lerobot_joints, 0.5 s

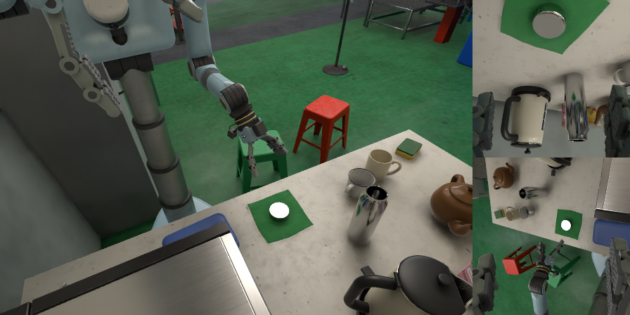R joints 87 -14 33 31 -106 -158, 647 35 657, 5 53 -85, 10 -84 -53, 104. L joints -10 1 110 -14 -68 26, 427 299 201, 53 23 -82, -41 91 0, 104. Torso joints 704. Camera 939 10 768, -70 25 -67, 39 92 -7
{"right_j1.pos": 86.9, "right_j2.pos": -14.2, "right_j3.pos": 32.9, "right_j4.pos": 30.8, "right_j5.pos": -105.7, "right_j6.pos": -158.5, "right_grip.pos": 100, "left_j1.pos": -10.3, "left_j2.pos": 0.8, "left_j3.pos": 110.2, "left_j4.pos": -14.0, "left_j5.pos": -67.7, "left_j6.pos": 26.2, "left_grip.pos": 100, "t1.pos": 704.3}

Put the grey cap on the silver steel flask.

{"right_j1.pos": 86.0, "right_j2.pos": -14.3, "right_j3.pos": 34.0, "right_j4.pos": 30.6, "right_j5.pos": -106.0, "right_j6.pos": -158.4, "right_grip.pos": 100, "left_j1.pos": -10.4, "left_j2.pos": 0.8, "left_j3.pos": 109.6, "left_j4.pos": -14.1, "left_j5.pos": -67.0, "left_j6.pos": 26.4, "left_grip.pos": 100, "t1.pos": 656.4}
